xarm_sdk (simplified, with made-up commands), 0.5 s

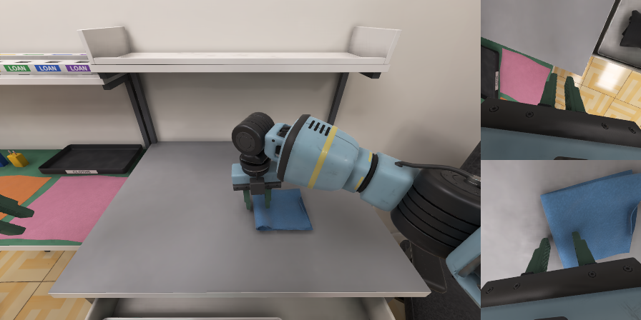R 598 -47 143, 0 -9 -100, 0 -100 9, 39. L 428 334 297, 34 -8 -94, -94 -7 -33, 15. Base. Head 0 36. Camera 243 0 542, 81 0 -59, 0 -100 0
right.set_servo_cartesian([598.4, -46.5, 143.1, 174.9, 0.0, 0.1])
right.set_gripper_position(299)
left.set_servo_cartesian([428.2, 333.6, 296.7, -160.6, -5.6, -87.8])
left.set_gripper_position(115)
base.move(0.0, 0.0, 0.0)
head.move(-0.1, 35.9)

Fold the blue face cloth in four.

right.set_servo_cartesian([598.3, -47.1, 129.5, 174.9, 0.0, 0.5])
left.set_servo_cartesian([428.3, 333.6, 296.7, -160.6, -5.6, -87.8])
head.move(-0.1, 36.1)
